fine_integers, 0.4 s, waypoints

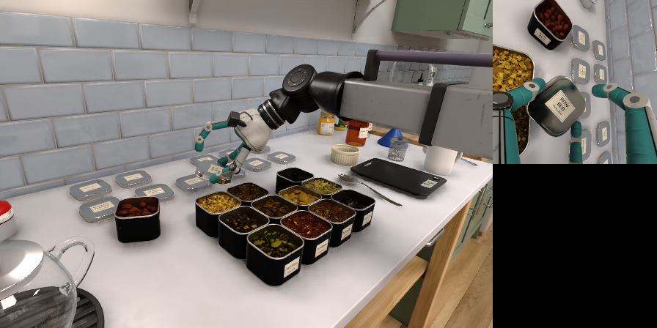R 684 -505 1010, 75 -2 -66, 29 -89 35, 79, tips 0 -56 146, 31 18 145, -42 27 147. Camera 574 93 1242, 5 -93 -37, -100 -7 4
68358,-50514,100993,26118,6186,11778,7876,0,-5568,14619,3147,1819,14547,-4221,2701,14659

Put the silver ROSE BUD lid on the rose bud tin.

78074,-40646,101073,25921,10814,12708,6397,0,-4894,14634,3137,1822,14553,-3584,1811,14586
